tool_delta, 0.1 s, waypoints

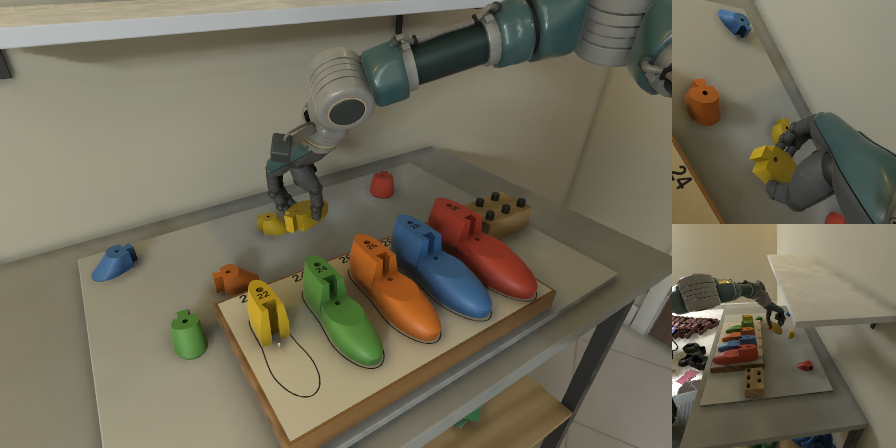R -58 329 561, 17 98 10, -82 8 57, 35, tips 15 21 124, 25 70 125, 7 71 125, -10 42 56, -22 42 51. Base. Camera 1226, -1 54 84, 100 1 0

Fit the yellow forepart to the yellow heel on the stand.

R529477481510504537486t503531490i498483495m499484494r500499501l501499501 B499500500
